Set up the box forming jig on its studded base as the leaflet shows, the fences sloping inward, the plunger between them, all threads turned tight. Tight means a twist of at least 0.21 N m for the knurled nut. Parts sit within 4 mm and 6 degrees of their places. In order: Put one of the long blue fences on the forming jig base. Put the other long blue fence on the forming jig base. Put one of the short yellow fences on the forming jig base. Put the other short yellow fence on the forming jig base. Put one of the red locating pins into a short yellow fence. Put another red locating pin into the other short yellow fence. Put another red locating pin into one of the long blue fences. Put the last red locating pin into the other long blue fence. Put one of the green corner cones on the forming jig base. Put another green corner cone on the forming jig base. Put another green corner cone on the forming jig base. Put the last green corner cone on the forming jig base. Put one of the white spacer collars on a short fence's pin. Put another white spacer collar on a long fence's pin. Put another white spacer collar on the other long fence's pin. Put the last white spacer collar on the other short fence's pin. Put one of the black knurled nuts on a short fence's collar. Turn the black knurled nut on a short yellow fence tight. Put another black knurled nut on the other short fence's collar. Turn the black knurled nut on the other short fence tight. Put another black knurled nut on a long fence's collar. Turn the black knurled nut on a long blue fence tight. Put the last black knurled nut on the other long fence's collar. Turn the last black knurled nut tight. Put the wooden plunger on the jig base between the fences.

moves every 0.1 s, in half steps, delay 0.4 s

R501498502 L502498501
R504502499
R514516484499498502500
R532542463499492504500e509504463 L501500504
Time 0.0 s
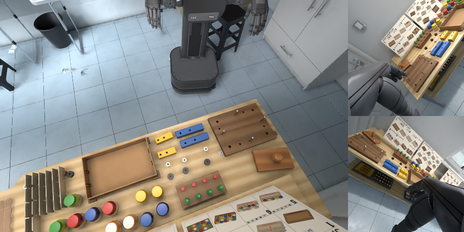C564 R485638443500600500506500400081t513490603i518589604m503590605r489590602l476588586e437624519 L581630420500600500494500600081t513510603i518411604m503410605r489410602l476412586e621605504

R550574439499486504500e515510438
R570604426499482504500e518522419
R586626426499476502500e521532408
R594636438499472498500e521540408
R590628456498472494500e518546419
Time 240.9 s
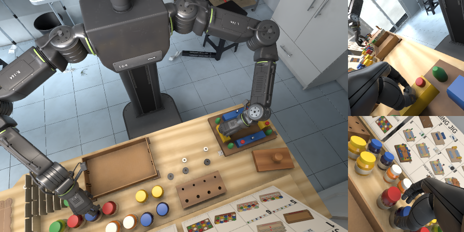C564 R425693255501600500559500419034t512516604i520562605m505563605r491534556l482533550e360621321 L562705331500600500598500520007t514474604i513447605m505462553r492465547l482465542e588626398

hold
hold
L499500502
hold
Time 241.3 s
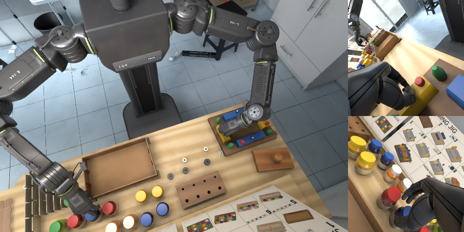C564 R425693255501600500559499419034t512516604i520562605m505563605r491534556l482533550e360621321 L562705331500600500598500521007t514474604i513447605m505462553r492465547l482465542e587626398

hold
Lt500493498i501507498
Lt500499500i500501500
Lt500501500i500499500
Lt500501500i500499500
Lt500502500i500498500
Lt500502500i500497500
Lt500507500i500493500m500500502r500500501l500500502
Lm500500505r500501505l500501502
Ll500502505
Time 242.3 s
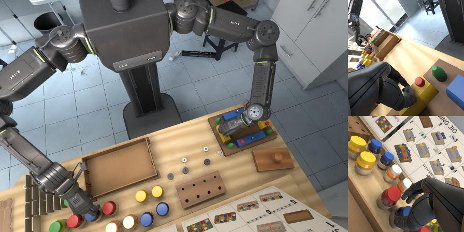C564 R425693255501600500559500419034t512516604i520562605m505563605r491534556l482533550e360621321 L562705331500600500598500521010t513476605i513445606m505462553r492465547l482465542e588626398

Lt499502500i500499500m500500505r500501503l500501503
Lm500500504r500500502
Lm500501504r500500502l501500501
L500490500m500500502
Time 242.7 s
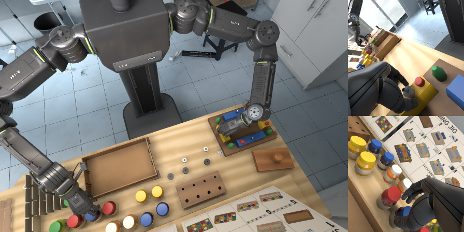C564 R425693255501600500559500419034t512516604i520562605m505563605r491534556l482533550e360621321 L562705331500600500598500520019t513482605i513439606m505463556r492466550l482466544e588626398

L498472501m500500501r500500502l500500501
L486456493500496500500m500500501l500500501
L463450479500492500500l500500501
L438458460500488500500r500500501l500500501
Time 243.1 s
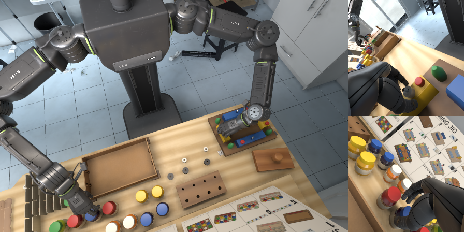C564 R425693255501600500559500419034t512516604i520562605m505563605r491534556l482533550e360621321 L562705331500600500598500520020t513483605i513438606m505463561r492466553l482467547e588626398

L413478444501484502500l500500501
L398496434501484502500l500500501e484502432
L393510431498484501500
L393516431498486501500
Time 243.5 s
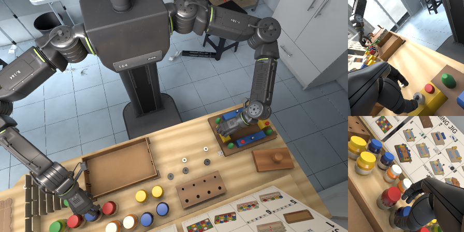C564 R425693255501600500559500419034t512516604i520562605m505563605r491534556l482533550e360621321 L558698329501600500597499523020t512483605i513438606m505463562r492466555l482467549e588624399

L394520433498486501500
L394524435498484501500
L398526435498484501500e451512414
L409530443498484501500
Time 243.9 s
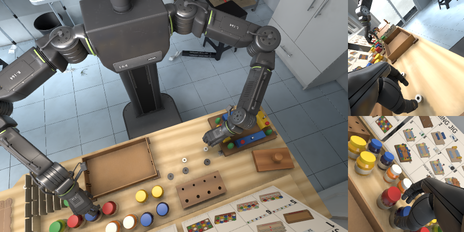C564 R425693255501600500559500419034t512516604i520562605m505563605r491534556l482533550e360621321 L541698317500600500594500533020t512483605i513438606m505463562r492466555l482467550e586624388

L428532455
L453530471498494501500
L476520488
L491508498498498501500
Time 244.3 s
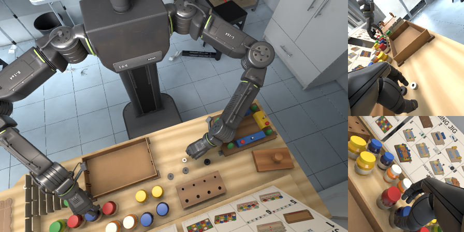C564 R425693255501600500559500419034t512516604i520562605m505563605r491534556l482533550e360621321 L522702305500600501591500541020t512483605i513438606m505463562r492466555l482467550e578627373

hold
hold
hold
hold
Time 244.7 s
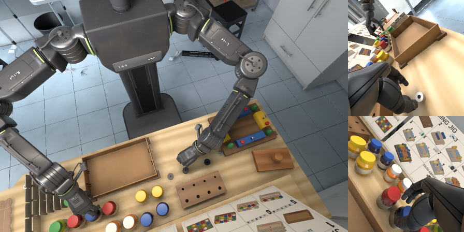C564 R425693255501600500559500419034t512516604i520562605m505563605r491534556l482533550e360621321 L514707300500600500589500545020t512483605i513438606m505463562r492466555l482467550e572630364

hold
L502498501
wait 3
L501514502
L501530504
L501544504
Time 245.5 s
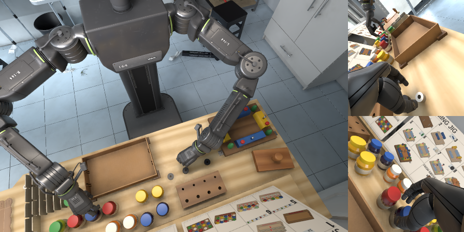C564 R425693255501600500559500419034t512516604i520562605m505563605r491534556l482533550e360621321 L514707300500600500589500545020t512483605i513438606m505463562r492466555l482467550e572630364

L501548502
L501542502
L501532502
L501518502
Le495500495
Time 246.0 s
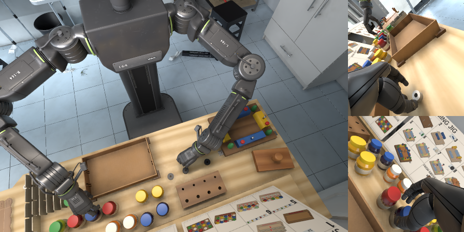C564 R425693255501600500559500419034t512516604i520562605m505563605r491534556l482533550e360621321 L514711300500600500589500545020t512483605i513438606m505463562r492466555l482467550e571633364

hold
hold
hold
Lt500496500i500504500
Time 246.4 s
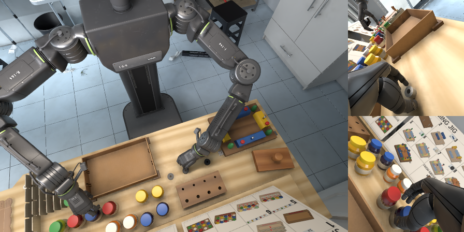C564 R425693255501600500559500419034t512516604i520562605m505563605r491534556l482533550e360621321 L514718300500600500589500545020t512483605i513438606m505463562r492466555l482467550e569638364

Lt500494500i500506500
Li500506500
Lt500495500i500507500
Lt500495500i500507500
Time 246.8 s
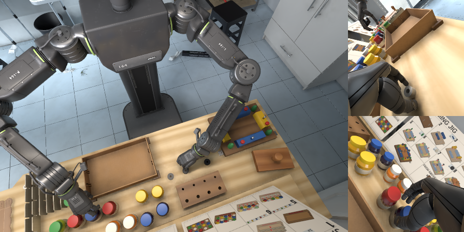C564 R425693255501600500559500419034t512516604i520562605m505563605r491534556l482533550e360621321 L514718300500600500589500545020t512483605i513438606m505463562r492466555l482467550e568637363

Lt500495500i501507500
Lt500498499i500504499
Lt500494498i501508497m500500499r500500499
Lt501488496i502512495m500500497r500500497l501500498
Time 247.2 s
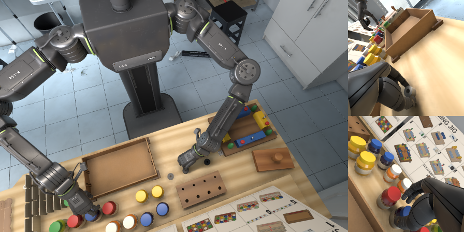C564 R425693255501600500559500419034t512516604i520562605m505563605r491534556l482533550e360621321 L514718300500600500589500545010t513477605i513446606m505463562r492466555l482467550e568637363

Lt501485496i502513496
Li502512496m500500497
Lm500500497r500500498l500500498
L501492502t502487496r500500498
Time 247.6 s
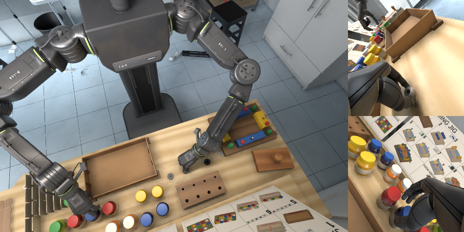C564 R425693255501600500559500419034t512516604i520562605m505563605r491534556l482533550e360621321 L514718300500600500589500545008t512476605i513449606m505463562r492466555l482467550e568637363

L503480503
L512468507500498500500m500500497r500500498l500500498
L537460513500496500500
L566458522500494500500
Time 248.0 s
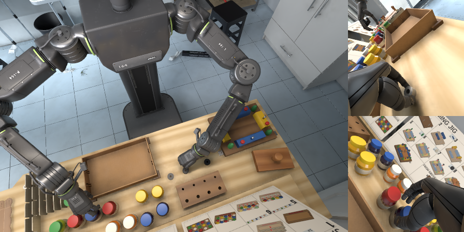C564 R425693255501600500559500419034t512516604i520562605m505563605r491534556l482533550e360621321 L514718300500600500589500545007t512475605i513448606m506463558r492466552l482467547e568637363

L594460529500492500500m500500498r500499498l500499498
L612462533500490500500e549476568
L619466537500488500500e546476573
L623468536500488500500e540478572
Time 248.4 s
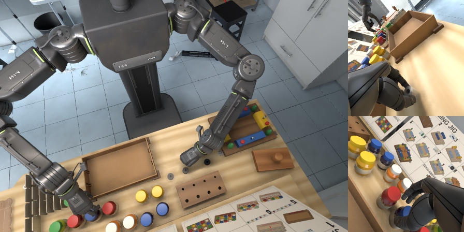C564 R425693255501600500559499419034t512516604i520562605m505563605r491534556l482533550e360621321 L518713301500600500589500547007t513475604i513448606m506463555r492466550l482467545e571634365

L622468539500488500500m500499499r499499499l500499499e535480570
L624470538500490500500
L624468538500490500500
L623470536502490499500
